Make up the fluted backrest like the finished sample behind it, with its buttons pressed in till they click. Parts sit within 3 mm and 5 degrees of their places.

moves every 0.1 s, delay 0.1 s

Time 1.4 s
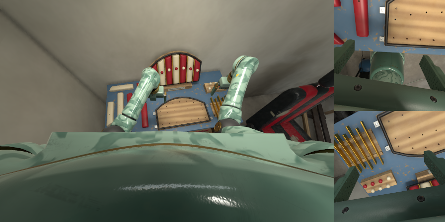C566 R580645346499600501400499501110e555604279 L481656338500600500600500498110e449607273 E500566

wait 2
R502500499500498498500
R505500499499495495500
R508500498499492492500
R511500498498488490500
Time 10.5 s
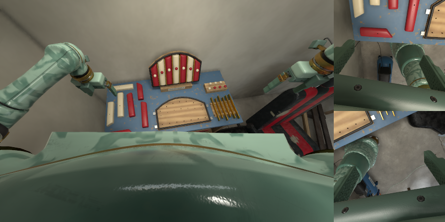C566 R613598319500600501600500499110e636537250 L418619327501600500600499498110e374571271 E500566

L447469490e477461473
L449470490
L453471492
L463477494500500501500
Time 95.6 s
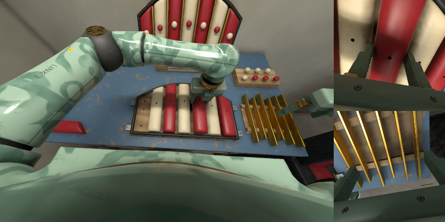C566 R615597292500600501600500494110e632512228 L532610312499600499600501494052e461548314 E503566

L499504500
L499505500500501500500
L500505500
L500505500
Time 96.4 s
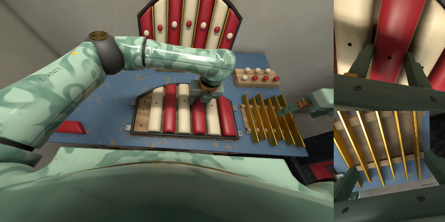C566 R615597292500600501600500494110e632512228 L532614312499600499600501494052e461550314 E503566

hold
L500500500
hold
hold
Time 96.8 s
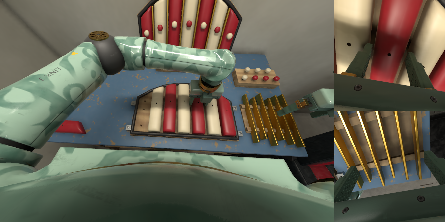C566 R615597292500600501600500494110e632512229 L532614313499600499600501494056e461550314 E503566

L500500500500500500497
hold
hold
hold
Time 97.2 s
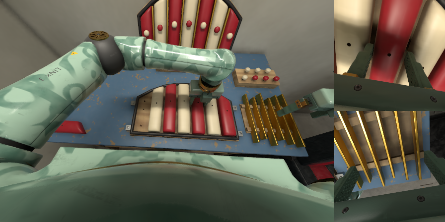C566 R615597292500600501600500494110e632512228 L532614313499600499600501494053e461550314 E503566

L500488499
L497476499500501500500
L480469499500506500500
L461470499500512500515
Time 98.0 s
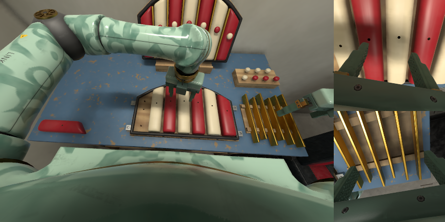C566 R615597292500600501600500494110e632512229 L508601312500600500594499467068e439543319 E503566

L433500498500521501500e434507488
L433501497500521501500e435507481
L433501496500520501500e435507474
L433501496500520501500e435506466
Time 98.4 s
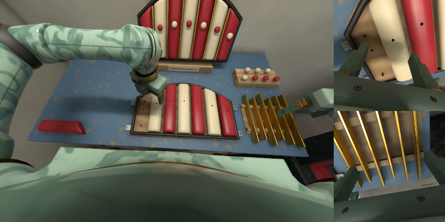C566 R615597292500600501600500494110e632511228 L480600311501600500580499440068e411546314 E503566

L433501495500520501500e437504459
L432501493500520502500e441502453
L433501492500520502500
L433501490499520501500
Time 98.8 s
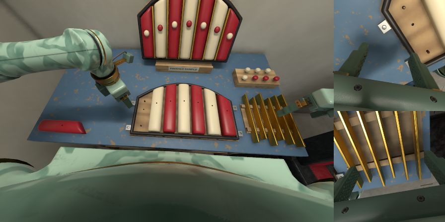C566 R615597292500600501600500494110e632512228 L456600309501600500563499422068e385548297 E503566

L433501488499520501500
L433501485500520502500
L435500483500520502500
L436500480500520501500
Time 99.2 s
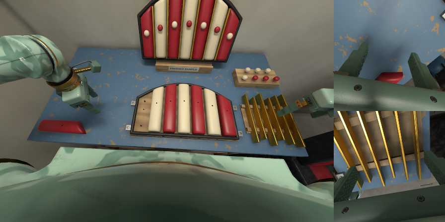C566 R615597292500600501600500494110e632511228 L425601304501600499534499406068e365544270 E503566

L437501476500519501500
L440502473500519501500
L446509471500518501500e503475441
L454518473500516501500e506484455
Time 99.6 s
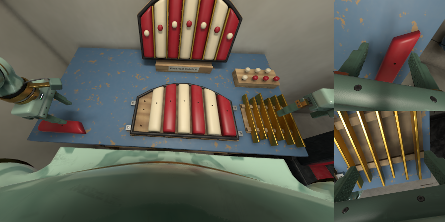C566 R615597292500600501600500494110e632512229 L400601294501600499507499400068e359530240 E503566

L470523482500510501500e504494476
L487522491500505500500
L496514497
hold
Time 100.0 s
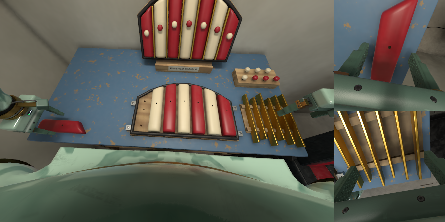C566 R615597292500600501600500494110e632511228 L389610287501600499494499400068e361526228 E503566

hold
hold
L501508501499500501500
L501516501
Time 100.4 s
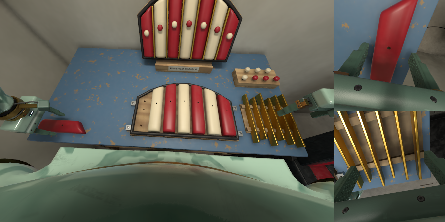C566 R615597292500600501600500494110e632511229 L389611287501600499494499400068e361527228 E503566

L501519500
L500517500
L500510499
hold
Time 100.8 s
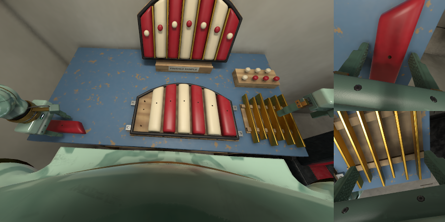C566 R615597292500600501600500494110e632511229 L390619287500600498494498400068e360529232 E503566

L500500500
L500500500500500500495
hold
hold
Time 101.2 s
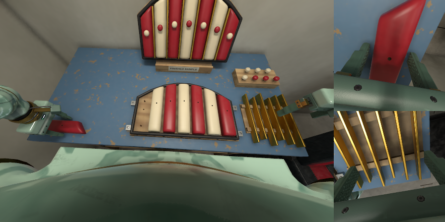C566 R615597292500600501600500494110e632511229 L390619287500600498494498400063e360529233 E503566

hold
L500499500500500500460
L500499500500500500460
L500500500500500500490
L500500500500500500490
L500500499500500500490
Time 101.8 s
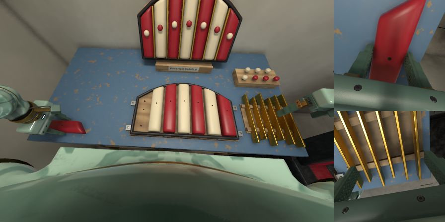C566 R615597292500600501600500494110e632511229 L390619287500600498494498400051e360529233 E503566

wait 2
L500499500
hold
L500498500
L500489500
L500479500
L500470500
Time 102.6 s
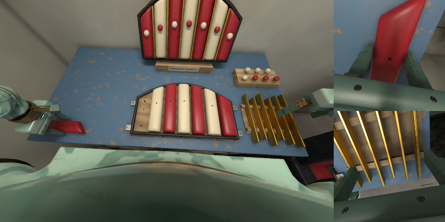C566 R615597292500600500600500494110e632511228 L390617287500600498494498400051e360528232 E503566

L503465501500498501500e502495489
L516464510500489500500e500502506
L532468521500479500500
L545480527500472500500
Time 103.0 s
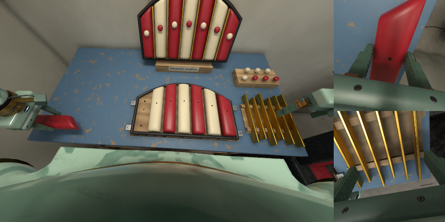C566 R615597293500600501600500494110e632512229 L391606288500600498497498400051e360527229 E503566

L554491529500468499500
L559498526501467499500
L561500522501466499500
L562500518501466499500e521529569
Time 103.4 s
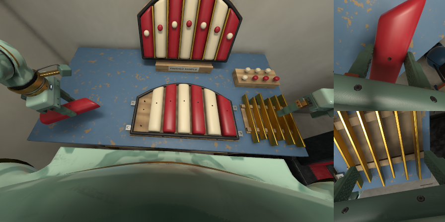C566 R615597292500600500600500494110e632511228 L413598300499600498543498410051e360537253 E503566

L563499514500466499500
L563499510500466500500
L563500506500467499500
L564501504500467499500
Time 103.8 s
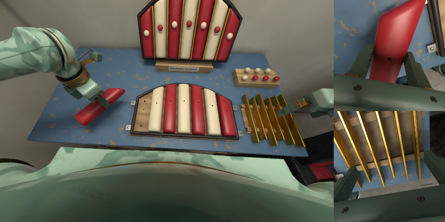C566 R615597292501600500600499494110e632511228 L439598307499600498581500441051e372547282 E503566

L563504501500468499500
L556513499500472499500
L545522498500477499500
L525526498500486499500
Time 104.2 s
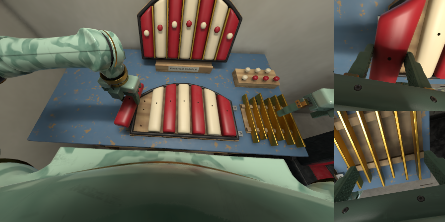C566 R615597292500600500600500494110e632511228 L464601308498600498598502481051e393548304 E503566

L508524499e506522498
L500515500
hold
hold
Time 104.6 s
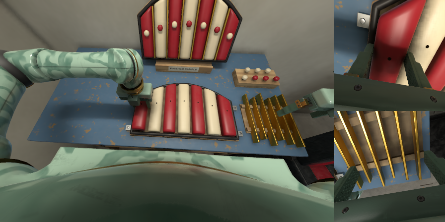C566 R615597292500600501600500494110e633512229 L471610307499600498600501493051e400555306 E503566

hold
L500500499
L500502499
L499504499501499499500
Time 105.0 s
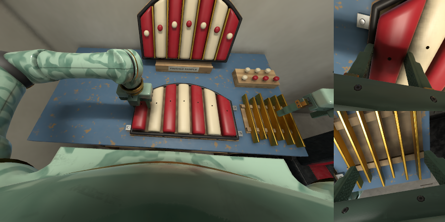C566 R615597292500600501600500494110e632512229 L471611307499600498600501494051e399555306 E503566

L499505500
L499505500
L500506500
L500506499
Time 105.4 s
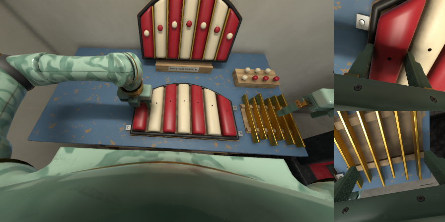C566 R615597292500600501600500494110e632512229 L471613307500600499600500494051e399557305 E503566

L500504499500500500505
L500502500
L500501500500500500510
hold
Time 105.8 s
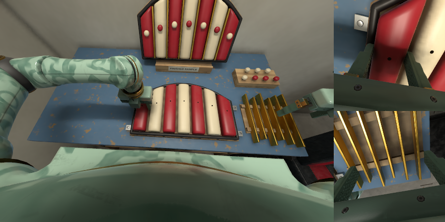C566 R615597292500600501600500494110e632512229 L471615307500600499600500494052e399559305 E503566

L501500500
hold
hold
L502500500500500500492
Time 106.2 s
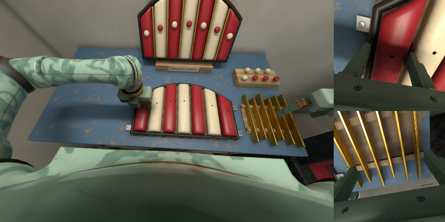C566 R615597292500600501600500494110e632512229 L470615308500600499600500494061e398558305 E503566

hold
hold
R490501502500500500460 L499487499
R478504504500500500460 L498474499
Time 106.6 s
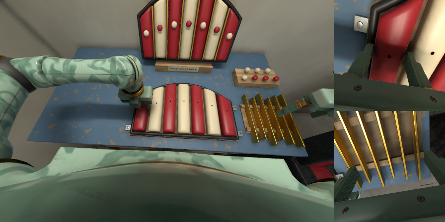C566 R615597292500600500600500494110e632512229 L470615308500600499600500494053e398558305 E503566

R464508507500500500460 L493459500
R454510510500499501460 L484452501500500500515
R455514509500500501460 L468461502
R460517507e498598517 L454475504e459484470
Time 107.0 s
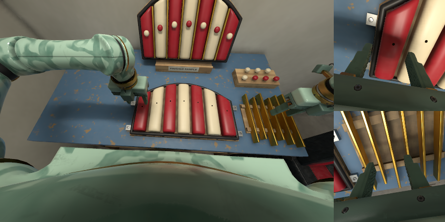C566 R602600296500600500600500495033e635524235 L467600308500600500600500494068e395547306 E503566

R470519506 L444486505e454494459
R481518505 L437494506
R492515501 L433499505499500501500
L432500505
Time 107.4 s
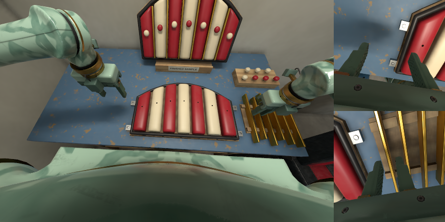C566 R589607298500600500600500494022e634554241 L446592310501600499600499494068e376542289 E503566

L433501505
L436501505
L445500505
L460500503
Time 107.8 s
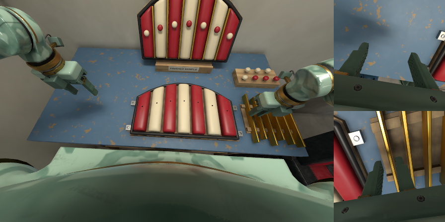C566 R589609298500600500600500494022e633555241 L419592312501600499600499494068e363539266 E503566

L477500501
L490500500
hold
hold
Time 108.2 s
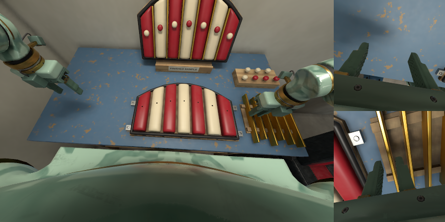C566 R589609298500600500600500494022e633555241 L407592313501600499600499494068e361537258 E503566

R500501500
R501506499
R501511499
R501512499
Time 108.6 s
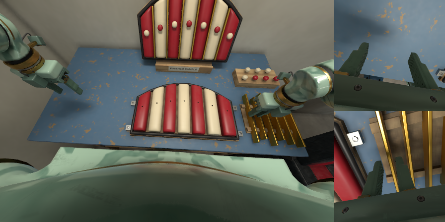C566 R589611298500600500600500494022e633556241 L407592313500600499600500494068e361537259 E503566

R500511499
R500507499
R500502500
hold
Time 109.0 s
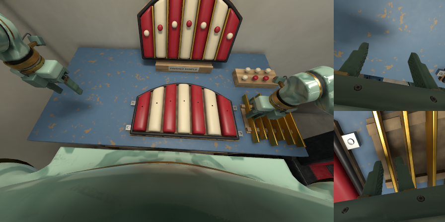C566 R589615298500600500600500494022e633557240 L407592313500600499600500494068e361537259 E503566

R500499500500500500495
hold
hold
hold
R500500500500500500483
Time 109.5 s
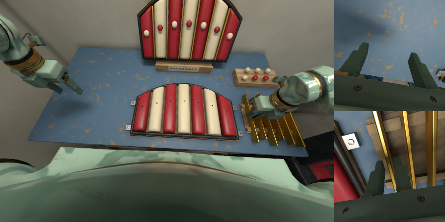C566 R589615298500600500600500494017e633557240 L407592313500600499600500494068e361537259 E503566

hold
hold
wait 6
R501500500
hold
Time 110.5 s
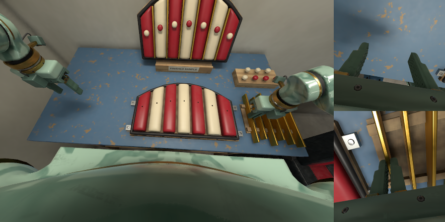C566 R589615298500600500600500494006e633557240 L407592313500600499600500494068e361537259 E503566

hold
R500500500
R500499500
R500491500
R499480500
R497471500
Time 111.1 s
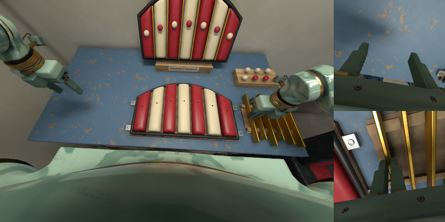C566 R589613298500600500600500494006e633557240 L407592313500600499600500494068e361537258 E503566

R490468501
R473474504
R455482507
R444490510e478519556
